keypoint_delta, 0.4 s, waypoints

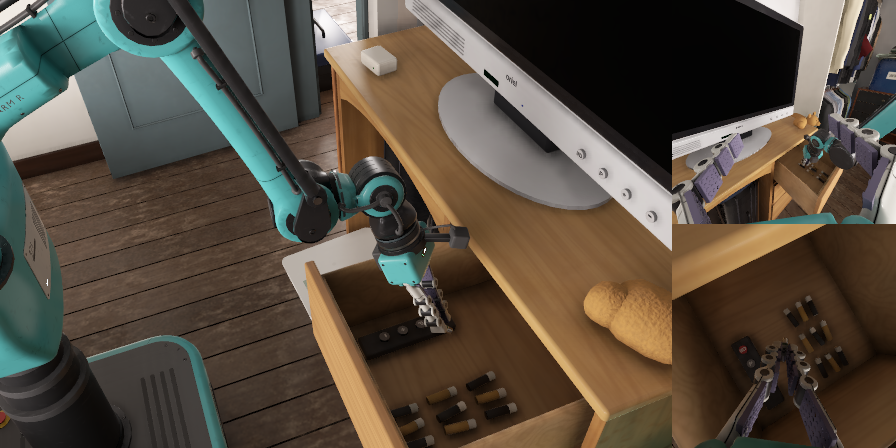R 111 790 627, 35 93 -14, -37 0 -93, 9. L -141 365 930, 90 7 -44, -40 -30 -87, 116. Camera 1482, -4 68 73, 100 6 0

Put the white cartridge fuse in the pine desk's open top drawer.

R506580498483506495488506511 L500500500500500500500500500
